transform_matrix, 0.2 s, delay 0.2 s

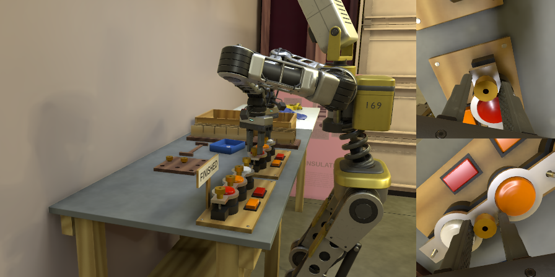R 295 -108 94, 0 0 -100, 42 91 0, 32. L 298 81 90, 0 1 -100, 87 -49 0, 35. Base. Camera 65 1339 417, 30 -93 -22, -95 -31 0
right matrix: -0.907 0.421 0.005 0.295 0.421 0.907 0.002 -0.108 -0.003 0.003 -1.000 0.094; gripper: 0.032
left matrix: 0.495 0.869 0.004 0.298 0.869 -0.495 0.006 0.081 0.007 0.000 -1.000 0.090; gripper: 0.035
base: 0.000 0.000 0.000

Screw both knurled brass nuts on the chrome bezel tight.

right matrix: -0.588 0.809 0.003 0.295 0.809 0.588 0.002 -0.109 0.000 0.004 -1.000 0.093; gripper: 0.022
left matrix: 0.873 0.488 0.001 0.298 0.488 -0.873 0.004 0.081 0.003 -0.003 -1.000 0.089; gripper: 0.022
